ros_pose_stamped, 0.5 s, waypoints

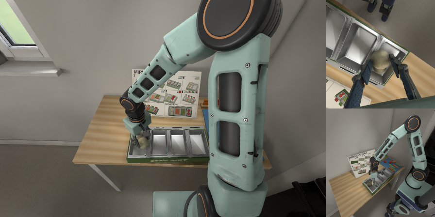R 337 233 981, 0 0 -100, -72 69 0, 51. Base. Camera -1 135 1580, 67 -1 -74, -1 -100 0
pose: {position: {x: 0.3368, y: 0.2332, z: 0.9809}, orientation: {x: 0.394, y: -0.919, z: 0.001, w: 0.002}}
gripper: {position: 0.0511}
base: {forward: 0.0000, left: 0.0000, turn_left: 0.000}

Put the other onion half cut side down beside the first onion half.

pose: {position: {x: 0.3275, y: 0.2595, z: 0.9667}, orientation: {x: 0.393, y: -0.919, z: 0.000, w: 0.002}}
gripper: {position: 0.0467}
